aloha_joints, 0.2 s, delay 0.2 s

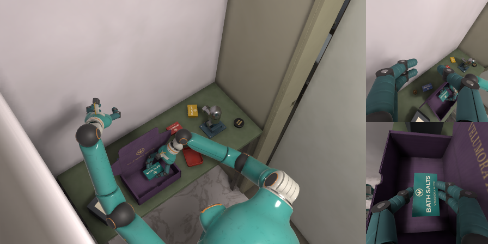R joints 44 26 -16 92 62 -82 41, 529 -69 60, 20 62 -76, 98 -15 13, 41, tips 0 -33 145, 12 24 146, -12 27 146. L joints 101 22 -1 57 53 -92 75, 666 15 503, 50 -63 -59, -78 -63 0, 40, tips 0 29 146, 12 -27 147, -12 -27 147. Torso joints 472. Base. Camera -45 416 1660, 34 -41 -85, -73 -68 3
[1.757, 0.376, -0.022, 0.993, 0.918, -1.609, 1.304, 0.31, 0.000, 0.029, 0.146, 0.012, -0.027, 0.147, -0.012, -0.027, 0.147, 0.763, 0.457, -0.287, 1.613, 1.085, -1.427, 0.710, 0.33, 0.000, -0.033, 0.145, 0.012, 0.024, 0.146, -0.012, 0.027, 0.146, 0.472, 0.000, 0.000, 0.000]

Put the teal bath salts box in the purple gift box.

[1.757, 0.376, -0.022, 0.994, 0.919, -1.609, 1.304, 0.32, 0.000, 0.029, 0.146, 0.012, -0.028, 0.147, -0.012, -0.028, 0.147, 0.730, 0.441, -0.305, 1.566, 1.066, -1.372, 0.656, 0.21, 0.000, -0.005, 0.136, 0.012, 0.003, 0.139, -0.012, 0.003, 0.138, 0.472, 0.000, 0.000, 0.000]
